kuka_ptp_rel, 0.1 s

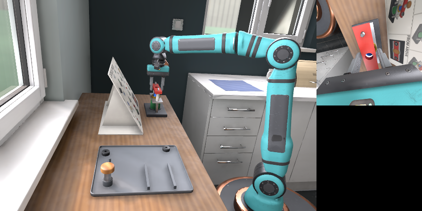R joints 35 3 94 0 82 56, 582 -359 134, 0 0 -100, 100 -2 0, 46. Camera 784 800 473, -17 -92 -35, -98 16 8

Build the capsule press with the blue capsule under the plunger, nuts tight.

PTP_REL {A1 -0.01, A2 -0.04, A3 -0.44, A4 0.00, A5 0.49, A6 0.01}
